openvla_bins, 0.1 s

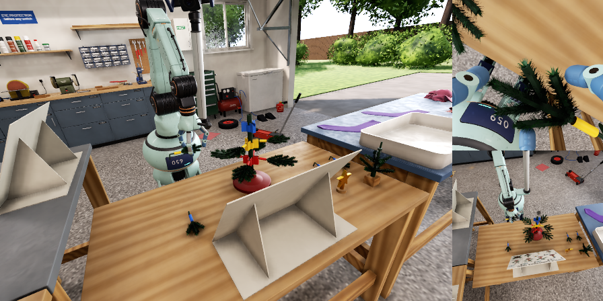R -139 -13 858, 5 86 50, -87 28 -41, 79, tips 0 -48 146, 42 23 146, -41 24 146. Base. Camera 537, -8 -90 -43

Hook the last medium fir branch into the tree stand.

139 118 134 127 106 115 115 128 128 128 128 128 128 128 128 128 128 128 128
